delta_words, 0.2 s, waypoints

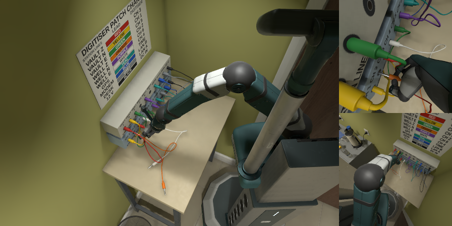R -178 1033 575, -74 58 -34, 33 76 57, 1, tips 16 34 107, 19 56 108, 6 45 63. Base. Camera 2004, -3 82 57, 100 4 0

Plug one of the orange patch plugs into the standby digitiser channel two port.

R left 2 tipaway 0 close 1t504517490i502484490m500500501
